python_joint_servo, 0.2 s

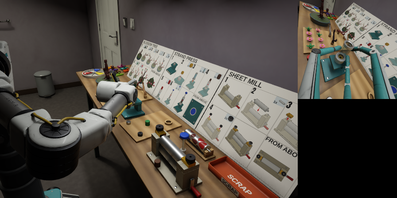R joints 73 61 -80 117 -102 18 -90, 574 10 131, 53 77 -35, 82 -57 -3, 32, tips 0 -30 201, 16 8 199, -17 10 200. Torso joints 298. Base. Camera 305 -928 533, 32 85 -42, 93 -36 0
arm.servo_j([1.269, 1.059, -1.390, 2.036, -1.786, 0.308, -1.567])
arm.gripper.move(0.032)
arm.move_thumb(0.000, -0.030, 0.201)
arm.move_index(0.016, 0.008, 0.199)
arm.move_middle(-0.017, 0.010, 0.200)
torso.move(0.298)
base.move(0.000, 0.000, 0.000)

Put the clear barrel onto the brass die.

arm.servo_j([1.269, 1.058, -1.391, 2.034, -1.788, 0.309, -1.567])
arm.gripper.move(0.034)
arm.move_thumb(0.000, -0.032, 0.201)
arm.move_index(0.017, 0.006, 0.198)
arm.move_middle(-0.019, 0.010, 0.199)
